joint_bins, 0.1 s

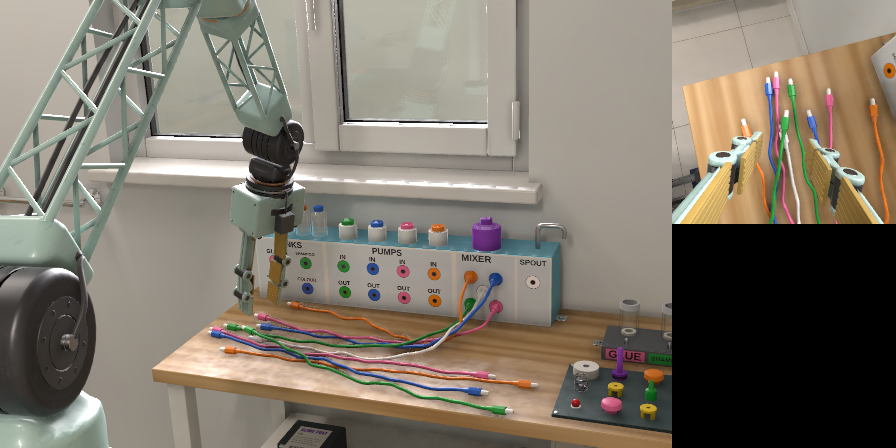R joints -8 52 92 23 31 -78, 904 194 105, 9 22 -97, 92 -40 0, 60. Torso joints 153. Camera -576 -621 761, 88 38 -29, 38 -92 -6

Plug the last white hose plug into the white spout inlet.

127 130 127 129 127 128 32 128
